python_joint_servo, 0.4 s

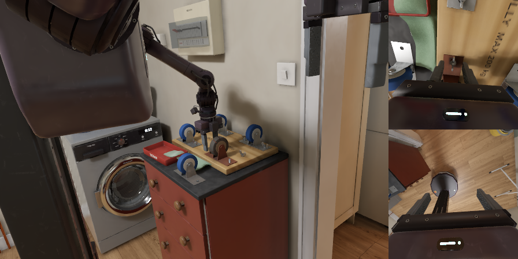R joints 141 48 -118 122 -84 34 158, 396 -202 440, 0 0 -100, 0 -100 0, 110. L joints 62 76 -99 83 -53 -2 27, 376 500 62, -1 0 -100, 93 36 -1, 42. Torso joints 937. Base. Camera 115 -538 513, 18 93 -33, 97 -22 -11
right.servo_j([2.460, 0.837, -2.058, 2.127, -1.460, 0.588, 2.750])
right.gripper.move(0.110)
left.servo_j([1.075, 1.335, -1.735, 1.443, -0.917, -0.031, 0.480])
left.gripper.move(0.042)
torso.move(0.937)
base.move(0.000, 0.000, 0.000)

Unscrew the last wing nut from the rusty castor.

right.servo_j([2.460, 0.836, -2.058, 2.126, -1.460, 0.589, 2.749])
left.servo_j([1.066, 1.329, -1.737, 1.436, -0.905, -0.031, 0.478])
